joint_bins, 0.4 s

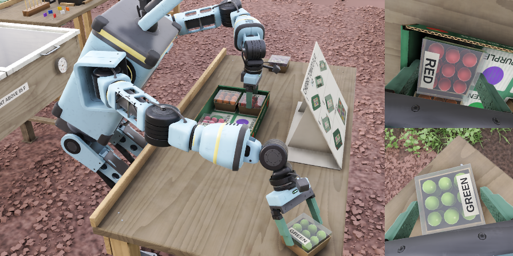R joints 124 47 -98 44 -106 58 -137, 721 -599 847, 43 -35 -83, -64 -77 -1, 100. L joints 136 21 -104 94 -78 80 -117, 521 65 853, -1 0 -100, -13 -99 0, 88. Torso joints 313. Base. Camera 644 -1392 1636, -21 82 -53, 97 22 -4

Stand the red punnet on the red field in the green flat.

128 128 128 127 128 128 128 199 128 128 128 128 128 128 128 238 128 128 128 128
